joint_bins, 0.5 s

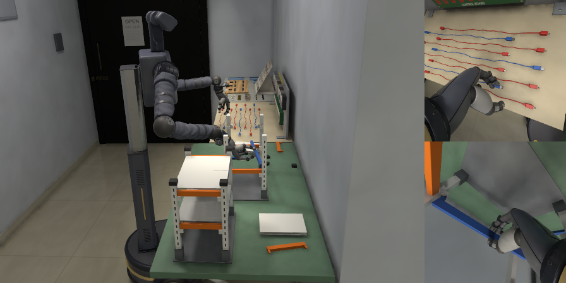R joints -22 60 -17 119 -11 -47 -102, 457 -408 165, 98 -22 0, 0 0 -100, 15, tips 15 30 124, 24 61 126, 6 60 125, -10 43 56, -22 42 51. L joints 13 50 -12 92 50 -82 41, 479 408 136, -31 -33 -89, -80 -41 43, 40, tips 15 -19 125, 24 -74 126, 6 -75 125, -10 -40 66, -22 -39 60. Torso joints 859. Base. Camera -50 -2094 903, 16 92 -36, 98 -19 -4

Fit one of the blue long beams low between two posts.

144 122 120 129 138 104 119 1 128 128 128 127 127 128 128 129 129 128 128 128 128 128 128 128 128 128 128 128 128 128 107 128 128 128 128 128 128 128 128 128 128 128 128 128 128 128 128 128 128 128
